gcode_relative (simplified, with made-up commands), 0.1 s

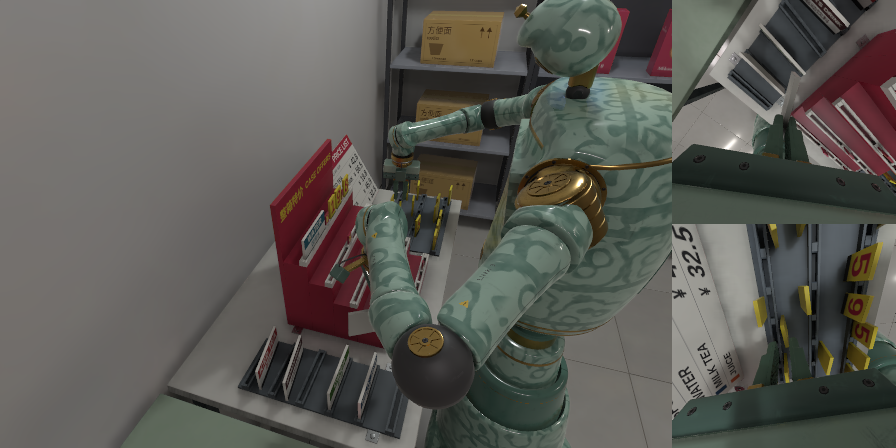R 442 -316 100, 0 0 -100, -98 -21 0, 16. L 315 277 196, 0 1 -100, 58 -81 0, 5. Base. Camera 138 834 824, 35 -74 -58, -91 -40 -3

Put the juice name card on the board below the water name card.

T1 G91 G1 X-0.1 Y-0.6 Z-0.2
T2 G91 G1 X11.0 Y-10.0 Z9.8 A0.0 B0.1 C-9.3 S0.1
